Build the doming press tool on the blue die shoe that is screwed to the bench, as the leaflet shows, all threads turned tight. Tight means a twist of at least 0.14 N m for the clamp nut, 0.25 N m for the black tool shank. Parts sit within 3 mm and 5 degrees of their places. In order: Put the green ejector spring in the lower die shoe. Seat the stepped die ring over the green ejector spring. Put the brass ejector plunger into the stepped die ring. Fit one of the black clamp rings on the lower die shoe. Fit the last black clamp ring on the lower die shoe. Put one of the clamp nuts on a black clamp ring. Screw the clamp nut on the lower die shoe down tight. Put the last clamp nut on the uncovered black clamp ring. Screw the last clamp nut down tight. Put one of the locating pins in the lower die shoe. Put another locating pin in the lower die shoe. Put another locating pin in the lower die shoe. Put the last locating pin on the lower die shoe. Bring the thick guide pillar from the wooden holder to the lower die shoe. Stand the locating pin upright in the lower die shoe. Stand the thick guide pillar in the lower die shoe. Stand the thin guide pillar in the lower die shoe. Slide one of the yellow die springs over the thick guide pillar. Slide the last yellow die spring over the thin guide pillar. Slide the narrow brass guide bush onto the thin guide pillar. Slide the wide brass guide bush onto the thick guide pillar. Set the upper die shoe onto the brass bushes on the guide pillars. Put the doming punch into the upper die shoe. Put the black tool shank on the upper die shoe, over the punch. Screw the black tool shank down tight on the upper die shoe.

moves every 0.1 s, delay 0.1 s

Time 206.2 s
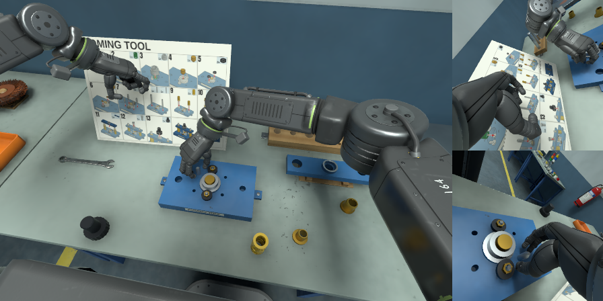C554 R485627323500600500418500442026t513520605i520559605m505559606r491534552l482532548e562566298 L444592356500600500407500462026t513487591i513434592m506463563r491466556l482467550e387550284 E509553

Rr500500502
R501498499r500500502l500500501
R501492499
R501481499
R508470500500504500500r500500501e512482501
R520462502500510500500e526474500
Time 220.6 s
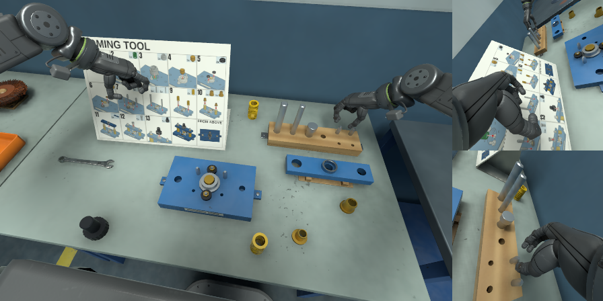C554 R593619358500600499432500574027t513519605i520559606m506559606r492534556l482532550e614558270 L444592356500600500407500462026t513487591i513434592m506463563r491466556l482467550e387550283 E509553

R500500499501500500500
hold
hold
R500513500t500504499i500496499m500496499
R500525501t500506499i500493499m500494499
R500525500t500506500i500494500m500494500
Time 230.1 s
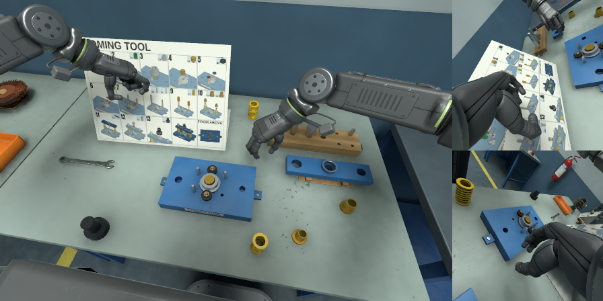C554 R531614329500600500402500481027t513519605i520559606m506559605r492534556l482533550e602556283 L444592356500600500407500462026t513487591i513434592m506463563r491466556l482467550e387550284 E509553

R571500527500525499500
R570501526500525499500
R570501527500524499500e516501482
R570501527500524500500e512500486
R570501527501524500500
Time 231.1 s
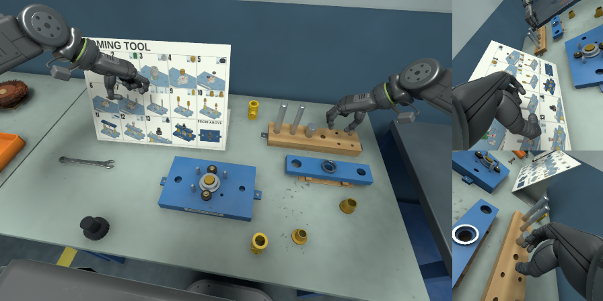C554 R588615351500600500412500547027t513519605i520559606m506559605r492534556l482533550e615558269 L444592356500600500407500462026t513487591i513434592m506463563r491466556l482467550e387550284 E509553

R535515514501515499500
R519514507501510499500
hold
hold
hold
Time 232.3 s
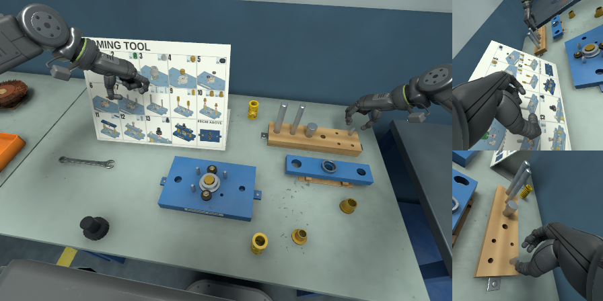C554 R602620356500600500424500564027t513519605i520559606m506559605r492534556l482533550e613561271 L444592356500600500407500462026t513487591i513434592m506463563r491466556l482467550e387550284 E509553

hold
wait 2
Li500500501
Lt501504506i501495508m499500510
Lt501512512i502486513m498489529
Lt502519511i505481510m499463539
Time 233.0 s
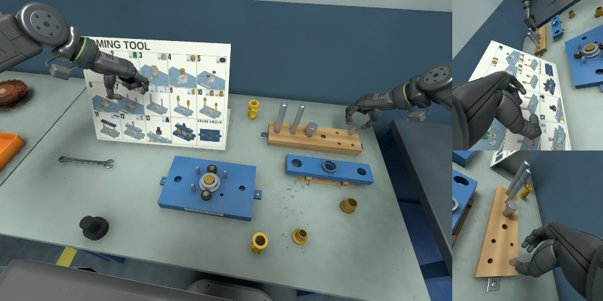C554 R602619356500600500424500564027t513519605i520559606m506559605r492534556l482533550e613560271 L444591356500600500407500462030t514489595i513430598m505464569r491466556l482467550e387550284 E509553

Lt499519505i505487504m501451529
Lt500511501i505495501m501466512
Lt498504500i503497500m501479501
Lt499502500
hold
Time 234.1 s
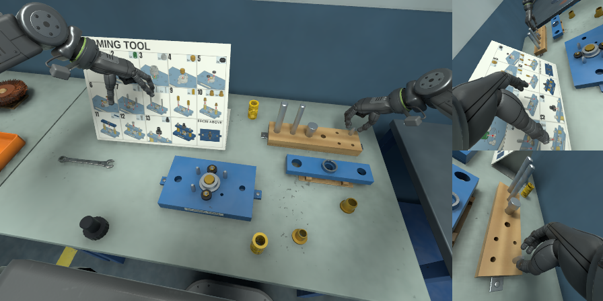C554 R602624356500600500423500564018t513524605i520554606m506555605r492534556l482533550e613561272 L444591356500600500407500462080t513511603i520412605m505410605r491466556l482467550e387550284 E509553

Rt500506500i500494500m500495500
Rt500506500i499493500m500495500
Rt500506500i499493500m500495500
Rt500501499i500495499
Rt500507497i499497498m500498498r500500499l500500499
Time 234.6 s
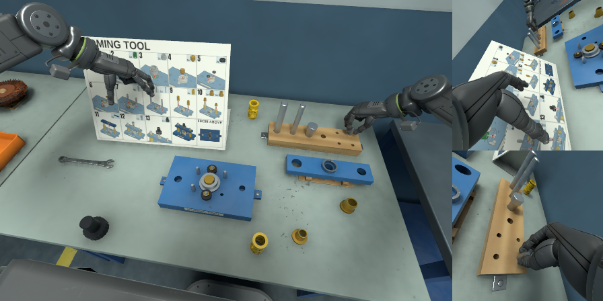C554 R602626356500600500424500564006t513529606i520547607m506549606r492534556l482533550e612564272 L444591356500600500407500462080t513511603i520412605m505410605r491466556l482467550e387550284 E509553

R500500499t501512496i499497498m499497498r500500497l500500498
hold
Rt501509497r500500497l501500498
R500497499i499496498m500496498l501500498
R500494499r500500498
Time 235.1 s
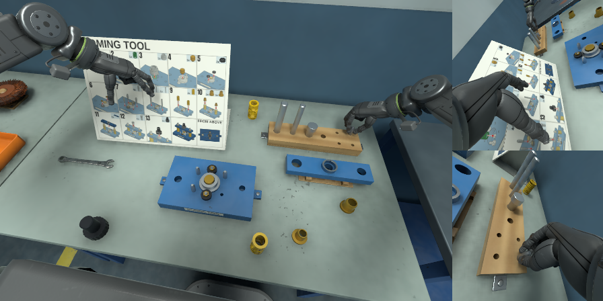C554 R602626356500600500424500564004t513531604i520546606m505549606r492534552l482533548e612564272 L444591356500600500407500462080t513511603i520412605m505410605r491466556l482467550e387550284 E509553

R500490499r500500498l500500498
R500487498
R500485498i499496499r500501498l500500498
R498483498500499500500
R490482494500495500500
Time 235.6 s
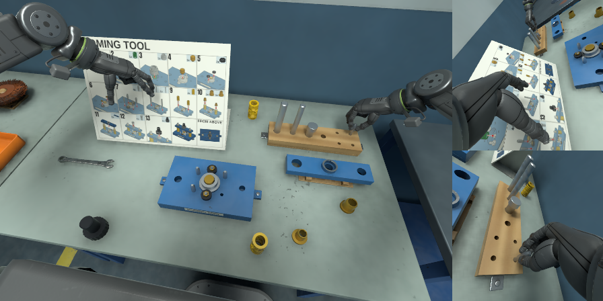C554 R603622356500600500424500565004t513531604i520546605m505549605r492534550l482533545e613562272 L444591356500600500407500462080t513511603i520412605m505410605r491466556l482467550e387550284 E509553

R480482489500490500500
R464486480500485500500r499501499l500501499e507489493
R451492473500481500500e507490493
R440497467500478500500
R436499465499477500500
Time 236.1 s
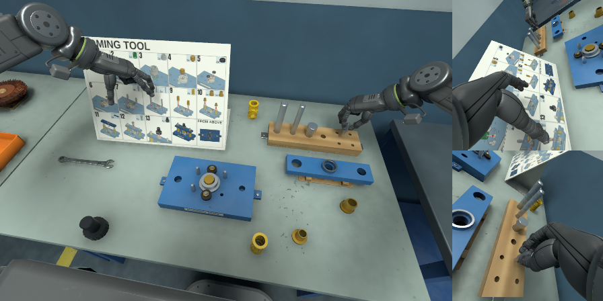C554 R591617351501600501414500551004t513531604i520546606m505549605r491535548l482534544e615558269 L444591356500600500407500462080t513511603i520412605m505410605r491466556l482467550e387550284 E509553

R434499465499476501500
R434499465499476501500
R434499464500476501500e494498508
R434499464500476501500e491497511
R434499464500476501500e487496516
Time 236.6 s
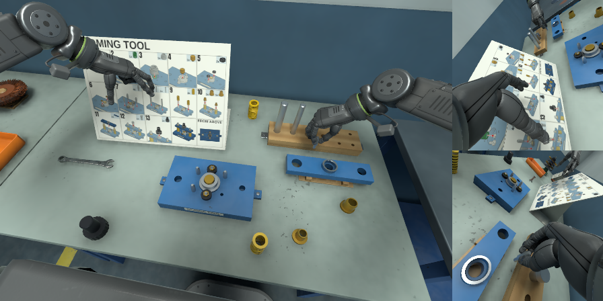C554 R564617338501600501402501521004t513531604i520546606m505549605r491535548l482534544e616557268 L444591356500600500407500462080t513511603i520412605m505410605r491466556l482467550e387550284 E509553

R433499464499476501500
R433499464499476501500
R434499464499476500500
R434500464500476500500
R434499464500476501500e468501528
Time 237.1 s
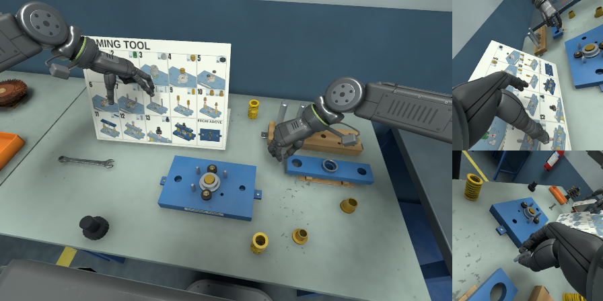C554 R538617325501600500401501488004t513531604i520546606m505549605r491535548l482534544e610556276 L444591356500600500407500462080t513511603i520412605m505410605r491466556l482467550e387550284 E509553

R434499465500476501500
R435499465500477501500
R436500465500477500500
R440501467500479501500e453505526
R454507474500482501500e460506520
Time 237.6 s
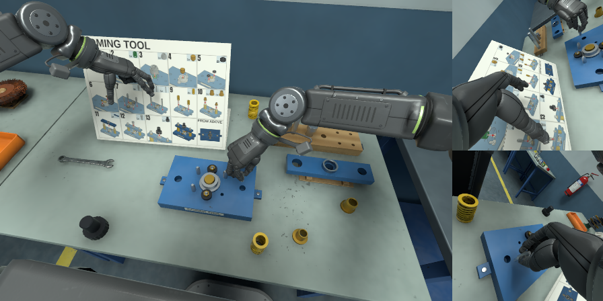C554 R511617312501600500410501456004t513531604i520546606m505549605r491535548l482534544e595556287 L444591356500600500407500462080t513511603i520412605m505410605r491466556l482467550e387550284 E509553

R469513482500486501500
R485513489t500507498m500495497
R494508495
R499503497500498500500
hold
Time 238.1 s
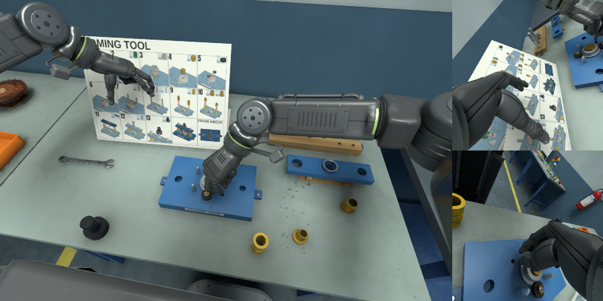C554 R500621306500600500418500443004t513531605i520546605m505549605r491535548l482534544e584559293 L444591356500600500407500462080t513511603i520412605m505410605r491466556l482467550e387550284 E509553

hold
hold
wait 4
R502499499
Rm500496499
hold
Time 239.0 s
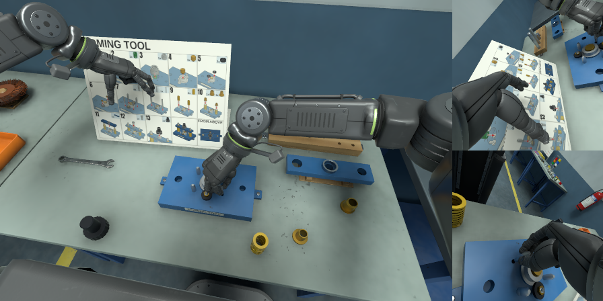C554 R501621306500600500418500442004t513531605i520546605m505549604r491535548l482534544e584560293 L444591356500600500407500462080t513511603i520412605m505410605r491466556l482467550e387550284 E509553

hold
hold
R501501499
R502502499
R502504499
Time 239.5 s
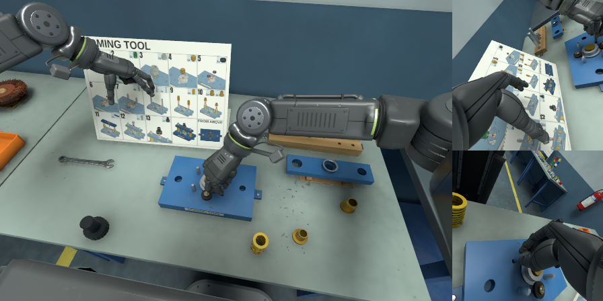C554 R501621306500600500418500442004t512531605i520546605m505549605r491535548l482534544e584560293 L444591356500600500407500462080t513511603i520412605m505410605r491466556l482467550e387550284 E509553

R502504499
R501506499
R501507499
R501510499
R502513500
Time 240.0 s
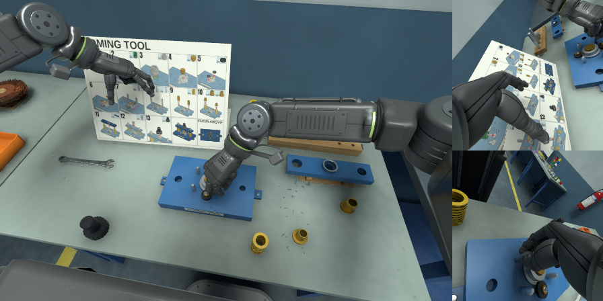C554 R501623306500600500418500442004t512531604i520546605m505549605r491535548l482534544e584561293 L444591356500600500407500462080t513511603i520412605m505410605r491466556l482467550e387550284 E509553

R502512500
hold
hold
hold
hold
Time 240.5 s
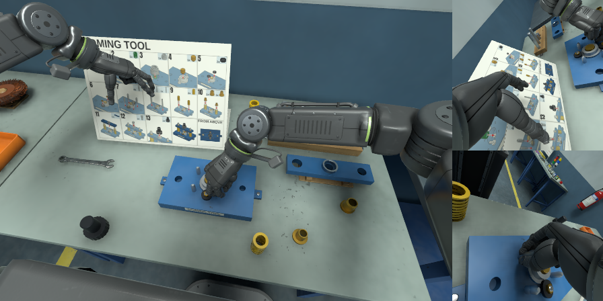C554 R501626306500600500418500442003t512531604i520544605m505550605r491535548l482534544e584563293 L444591356500600500407500462080t513511603i520412605m505410605r491466556l482467550e387550284 E509553

Rt501504499i500499500m500497499 L514499500500499500500t500495501i500506500m500506500
Rt501500500i500501500m500499500 L529498501500498500500t500489501i500511500m500512500
R502500499t500499500m500501500 L548498502500497500500t500487501i500512500m500513500
R502497499t500498500i500502500m500502500 L560498503500496500500t500487500i500512500m500512500
R502488499t500498500i500503500 L568498502501496500500t500488500i500514500m500512500e526492531
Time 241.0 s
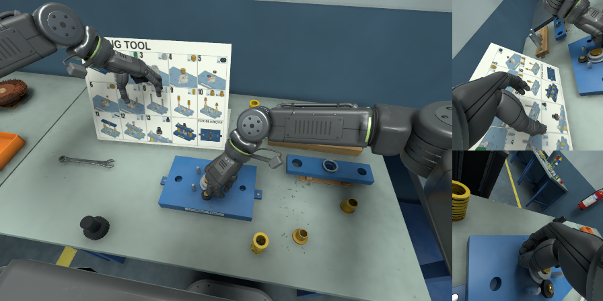C554 R501627306500600500418500442006t513529605i520545605m505551606r491535548l482534544e584563293 L453591356500600499408500460062t513499605i520424605m505423605r491466556l482467550e389549287 E509553

R502478499500501500500t500497500i500503500m500503500 L572497502501496500500t500487500i500512500m500512500e531488533
R506468499500507500500t500492500i500510501m500508500r500499502l500499502 L573497502501496500500t500495500i500505500m500505500
R513464501500513500500t500488500i500515501m500512500r500498503l501498502e522477492 L573498503500496499500t500496500i500503500m500505500
R527467504500519501500t500487500i500515500m500511500r500499505l500499504e534475485 L574498503500496499500t500497500
R542474506500521501500 L574498503501496499500t500499500m500501500
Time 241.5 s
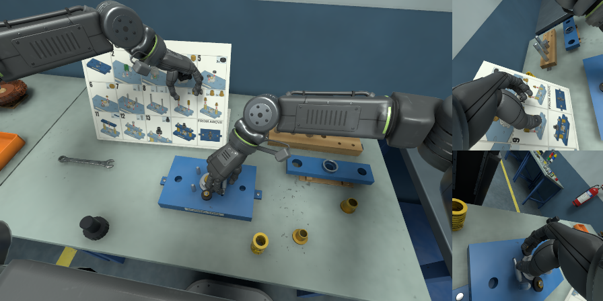C554 R504617307500600500414501449028t512519605i520558606m505562606r491534551l482533546e587558292 L481591358500600499411499455037t513486605i520437605m505436605r491466556l482467550e402545299 E509553

R553483508500523500500i500505500r500500503l500500502 L574498503501495500500t500494499i499504499m500503499r500500498l501500499
R560488509500523500500i500502500l500500501 L574497503501495500500t500499500i499500500m500501500r500501500l501500500
R562491509499523500500r500500502l500500501 L574497503501495500500t500495499i500502500m500503500r500500499e560491526
R563492509499523500500l501500501 L574498503501496499500t500501501i501498501m500500501r500500501e562492522
R562493510500523500500l501500501 L573498503501496499500t500501500e566494519
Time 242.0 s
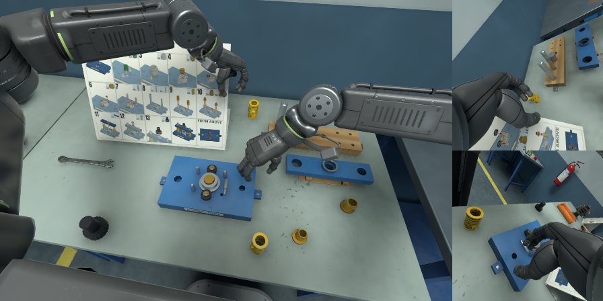C554 R525610310500600500402500479040t512513605i520565605m505566606r491534555l482533549e606552279 L510590359499600499413499450029t513482604i520440605m505439605r491466555l482467549e422542311 E509553

R562493510500523499500 L573499503501496499500e569497515
R562493510500523499500l500500501 L572502503501495500500t500501500e570501510
R561492510500523499500 L567508503501495500500e568505506
R556493509500521500500 L551520502501495499500
R548494507500518500500 L532530501
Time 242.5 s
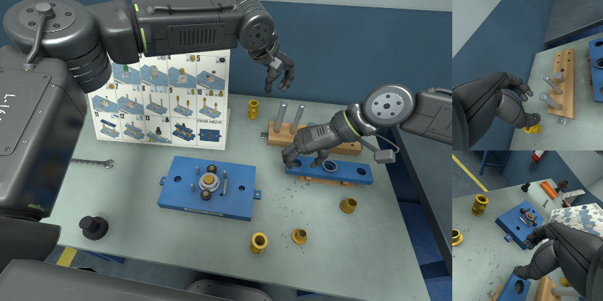C554 R550608314500600500401500511041t512513605i520565605m505566606r491534556l482533550e620550261 L539591360499600499417499445033t513484604i520438606m505438606r492466556l482467550e449540317 E509553

R532496504500512499500 L515536501
L504534501
L500524500
R500499500500501500500
hold
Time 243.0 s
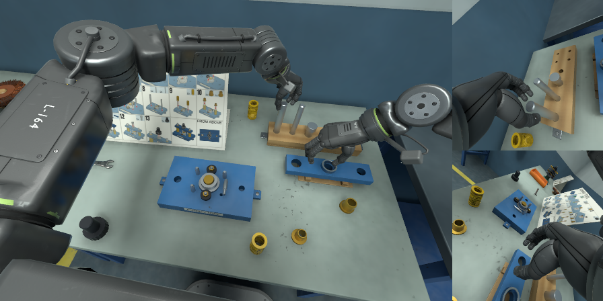C554 R560607316500600500403500524041t512513605i520565605m505566606r491534556l482533550e625551252 L545604361500600500418500443033t513484604i520438606m505438606r492466556l482467550e457547317 E509553

hold
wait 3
L498499499
R497499500 L497499499
hold
hold
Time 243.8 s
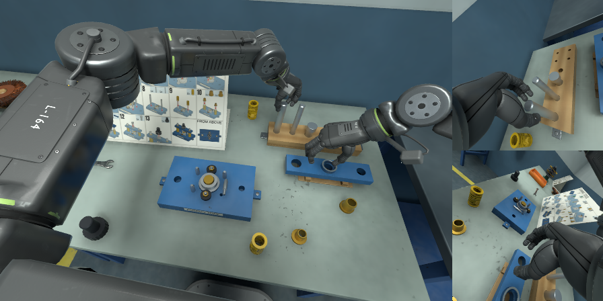C554 R560607316500600500403499525041t512513605i520565605m505566606r491534556l482533550e625551252 L545604361500600500418500443033t513484604i520438606m505438606r492466556l482467550e457548317 E509553

hold
R498499499
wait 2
L497514500t500495500i500506500m500505500
L497526500m500506500e503512500
L497527500t500495500i500507500m500506500
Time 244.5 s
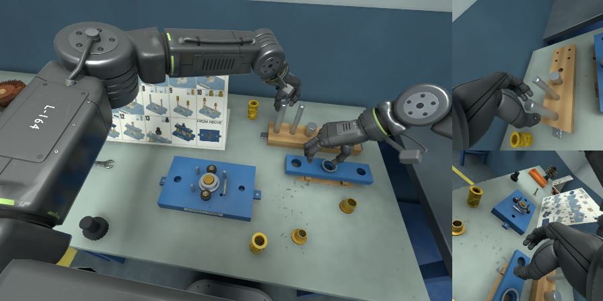C554 R560607316500600500403499525041t512513605i520565605m505566606r491534556l482533550e625551252 L544605361500600500418500443030t513483605i520439606m505439606r492466556l482467550e457548318 E509553

Lt500496500i500507500m500506500
Lt500496500i500507500m500506500
Lt500496500i499507500m500506500
Lt500501500i499502499m500506499
Lt500501500m500506500
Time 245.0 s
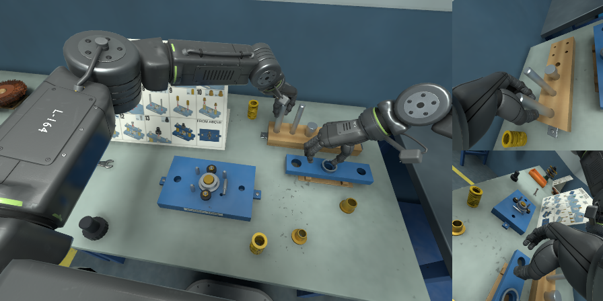C554 R560606316500600500403499525041t512513605i520565605m505566606r491534556l482533550e625551252 L544611361500600500418500443015t513477605i521449606m505449606r492466556l482467550e458551318 E509553

Lt501493499i499506499m500502499
Lt501484496i499508498m500503498r500500498l500500499
Lt502482495i499509498m500504497l500500498
Lm500505497r500500497
L498499499t502484495i498511497m500507497l500500498
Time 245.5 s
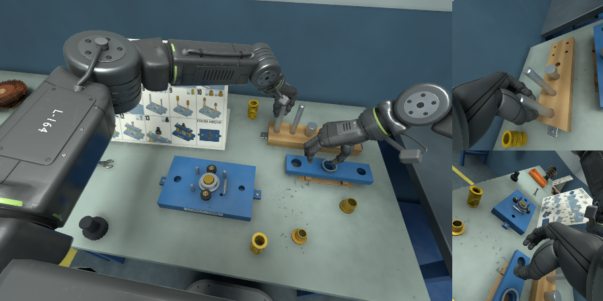C554 R560606316500600500403499525041t512513605i520565605m505566606r491534556l482533550e625551252 L544611361500600500418500443012t512476605i520450606m505452605r492466554l482467549e458551318 E509553

L498498499t502484495i498511496r500500498l501500498
L498496499r500500498
L499493499t502483495i497511496r500500498l500500498
L499488499t502481494m499507496r500500498
L499483498t502479493i497512495m499508496r500500498l500500498
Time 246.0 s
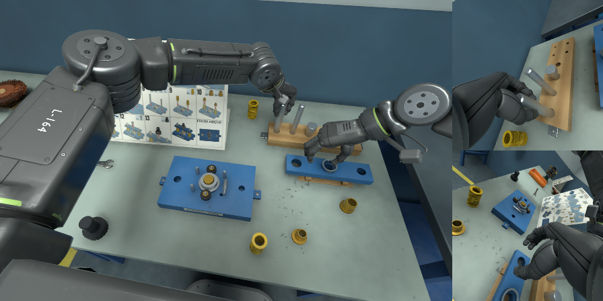C554 R560606316500600500403500525041t512513605i520565605m505566606r491534556l482533550e624550252 L544611361500600500418500443012t512476605i521451606m505452605r492466551l482467545e457550317 E509553

L498479498i497513495r500499498l500499498
L497475498t503479493r500499498
L492474495500503500500i496513495m500508496
L483475489500507501500r500499499l500499499
L469480480500511501500
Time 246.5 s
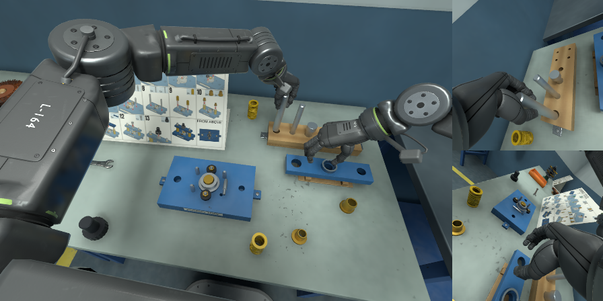C554 R560606316499600500403499525041t512513605i520565605m505566606r491534556l482533550e624550252 L543603360500600500417500444011t512475605i521450606m504452605r492466548l482466543e456547317 E509553

L455483473500514500500e447491496
L446486467499516500500e440493493
L441487464499517500500r499499499e435495488
L440488463499518500500e435501484
L440489463499518500500e437502480
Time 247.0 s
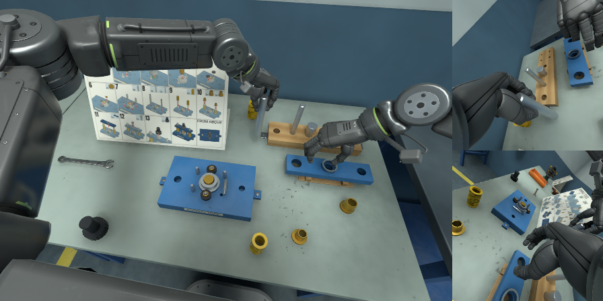C554 R560606316499600500403499525041t512513605i520565605m505566606r491534556l482533550e625551252 L525597350500600501408500461011t512475605i521450606m505453605r491464547l482465542e436543316 E509553

L440489463499518500500
L440488463499518500500
L440488463499518501500
L440488463499519501500
L441489462499519501500
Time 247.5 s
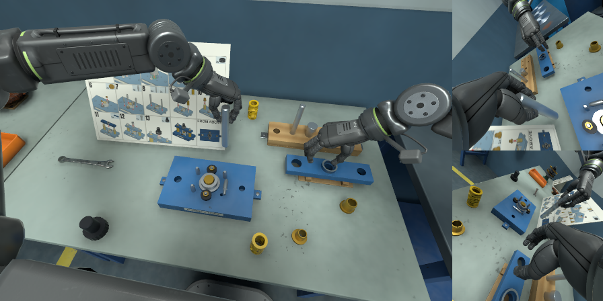C554 R560606316499600500403499525041t512513605i520565605m505566606r491534556l482533550e625551252 L501593336500600501401501485011t512475605i521450606m505453605r491464547l482465542e411545307 E509553

L441490463499519500500
L442494463499519500500e459508460
L444501465499520500500e462508459
L452516470499521501500
L464530477499521501500
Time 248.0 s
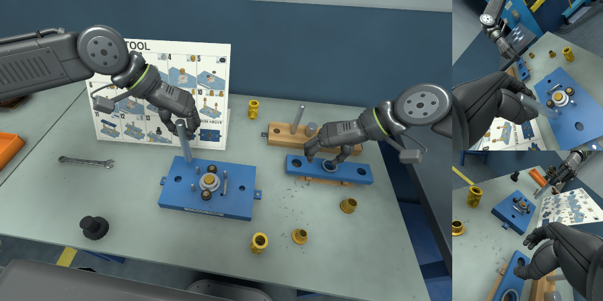C554 R560606316500600500403500525041t512513605i520565605m505566606r491534556l482533550e625551253 L478591323501600501401500511011t512475605i521450606m505453605r491464547l482465542e392548291 E509553

L478537485499517501500
L489535492499512501500
L496524496
hold
L500503498500501500500
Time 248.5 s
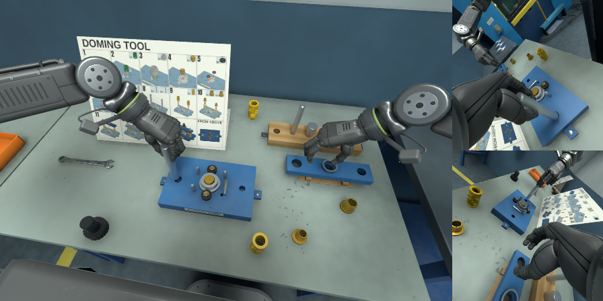C554 R560607316500600500403500525041t512513605i520565605m505566606r491534556l482533550e625551252 L470604318500600500404500530011t512475605i521450606m505453605r491464547l482465542e388553286 E509553

Lt504479492i497515494m500507497
hold
hold
Ri500501500m500499499
Rt500495501i499507501m499490495
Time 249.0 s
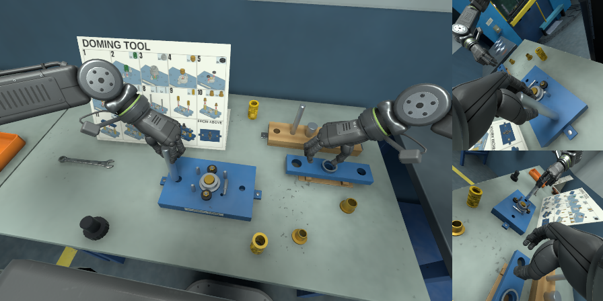C554 R560607316500600500403500525041t512513605i520566605m505566606r491534556l482533550e625551253 L470604318500600500405500530010t512475604i522450606m505453605r491464547l482465542e388554286 E509553

Rt500486501i496515501m499478483
Rt500481499i495519499m500474467
Rt500483497i494515497m500484468
Rm501493479
Rm500499491
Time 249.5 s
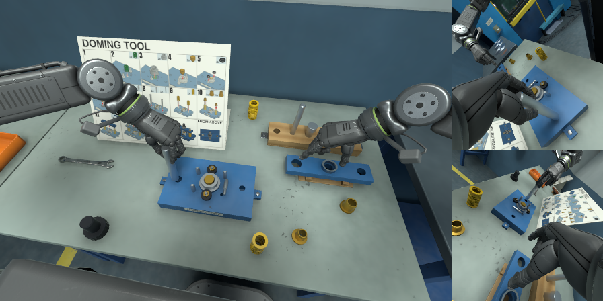C554 R560607316500600500403500525057t512493604i514587604m505538570r491534556l482533550e625551253 L470604318500600500405500530010t512475604i522450606m505453605r491464547l482465542e388554286 E509553

Rm500499495
hold
hold
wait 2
R490502497501499500500t500506502i500494502
R479505495502499501500t501510499i500488496e495498510 Li495516494
